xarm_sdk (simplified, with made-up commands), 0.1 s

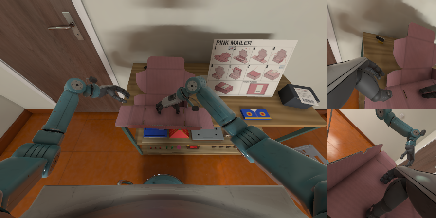R 491 -26 776, 1 1 -100, 3 100 1, 84, tips 15 -4 124, 21 94 125, 4 95 124. L 553 207 821, -24 -80 -55, -93 3 37, 44, tips 15 -17 125, 21 -76 126, 4 -77 125. Base. Head 0 56. Camera 157 0 1300, 56 0 -83, 0 -100 0
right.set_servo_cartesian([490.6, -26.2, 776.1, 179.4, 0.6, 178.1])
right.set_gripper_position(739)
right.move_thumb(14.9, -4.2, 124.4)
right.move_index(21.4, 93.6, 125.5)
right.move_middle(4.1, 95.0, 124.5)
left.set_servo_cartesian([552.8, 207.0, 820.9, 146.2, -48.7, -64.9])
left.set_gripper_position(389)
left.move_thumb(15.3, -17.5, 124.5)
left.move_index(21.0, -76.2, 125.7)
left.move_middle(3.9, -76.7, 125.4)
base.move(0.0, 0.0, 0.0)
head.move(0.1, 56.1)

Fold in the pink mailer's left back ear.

right.set_servo_cartesian([489.0, -28.9, 763.1, 180.2, 0.1, 178.1])
right.set_gripper_position(605)
right.move_thumb(14.9, 0.8, 125.4)
right.move_index(21.4, 93.6, 126.5)
right.move_middle(4.1, 94.9, 125.5)
left.set_servo_cartesian([564.5, 201.3, 805.2, 136.5, -49.7, -55.5])
left.move_thumb(15.2, -16.7, 124.8)
left.move_index(21.0, -75.8, 125.2)
left.move_middle(3.9, -76.0, 125.0)
base.move(0.0, -0.2, 0.0)
head.move(0.1, 56.0)
